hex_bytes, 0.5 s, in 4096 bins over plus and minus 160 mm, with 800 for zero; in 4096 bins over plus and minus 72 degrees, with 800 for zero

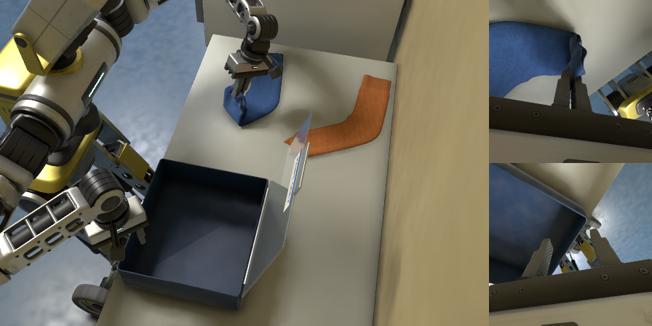R -243 959 473, 0 100 0, -88 0 -48, 58. L -20 1039 960, -30 94 -18, -81 -35 -47, 5. Base. Camera 1953, 0 82 58, 100 0 0

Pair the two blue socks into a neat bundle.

8008008008008008007877E45038916457FC7F9FFF800800800
